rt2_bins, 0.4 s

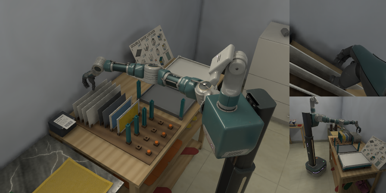R 610 -671 956, -3 2 -100, 70 -72 -4, 34, tips 15 23 125, 24 71 125, 6 71 126, -10 40 66, -21 39 60. Base. Camera 523 722 2010, -14 -75 -64, -98 19 0

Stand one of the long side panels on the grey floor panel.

0 129 125 114 130 128 130 197 128 134 128 128 124 128 128 124 128 128 128 128 128 128 128 128 128 128
